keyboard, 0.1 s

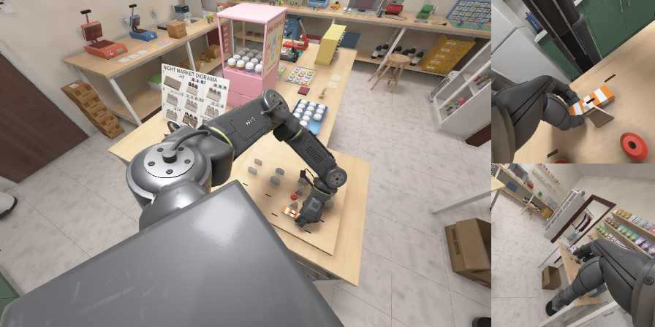R 549 162 -134, 32 92 21, 78 -38 50, 81, tips 13 -10 103, 18 89 104, 3 90 105, -11 90 102, -24 88 86. L 201 616 204, -11 99 0, 45 5 89, 21, tips 12 -21 104, 20 -55 106, 5 -55 105, -8 -34 50, -18 -33 46. Base. Head 57 54. Camera 1474, 0 80 59, 100 0 0

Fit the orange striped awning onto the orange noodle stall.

L> r5 x15
